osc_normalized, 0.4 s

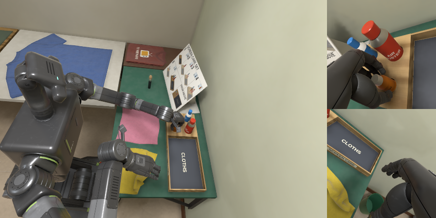R 384 -135 255, 0 0 -100, 100 0 0, 96, tips 15 -12 123, 21 106 124, 4 106 125, -13 107 122, -28 104 102. L 587 192 83, 2 3 -100, -84 -54 -3, 36, tips 16 -22 125, 21 -72 125, 4 -73 125, -12 -68 122, -28 -71 109. Base. Camera 348 -402 1002, 14 61 -78, 99 -3 15

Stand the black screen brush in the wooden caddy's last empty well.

[0.001, -0.004, -0.001, 0.000, 0.000, 0.000, -1.00, 0.000, 0.000, 0.000, 0.000, 0.000, 0.000, 0.000, 0.000, 0.000, 0.000, 0.000, 0.000, 0.000, 0.000, 0.000, -0.097, 0.227, 0.341, 0.000, 0.001, -0.015, -0.02, -0.007, 0.010, 0.000, 0.000, -0.009, 0.000, 0.000, -0.006, 0.000, 0.000, -0.031, 0.001, -0.001, -0.021, 0.001, 0.000, 0.000, 0.000]
